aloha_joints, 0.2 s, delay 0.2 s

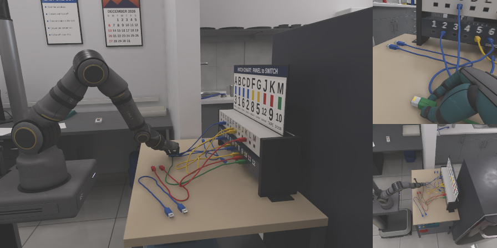R joints 10 38 39 122 13 -24 17, 478 264 12, 6 62 -78, 100 -10 0, 3, tips 13 28 105, 13 51 106, 6 37 58. Torso joints 483. Base. Camera 433 -774 394, 10 97 -23, 99 -11 -3
[0.177, 0.665, 0.677, 2.132, 0.222, -0.425, 0.291, 0.04, 0.013, 0.028, 0.105, 0.013, 0.051, 0.106, 0.006, 0.037, 0.058, 0.483, 0.000, 0.000, 0.000]

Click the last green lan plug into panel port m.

[0.143, 0.529, 0.711, 2.260, 0.328, -0.465, 0.320, 0.00, 0.013, 0.035, 0.102, 0.014, 0.043, 0.104, 0.006, 0.037, 0.055, 0.483, 0.000, 0.000, 0.000]
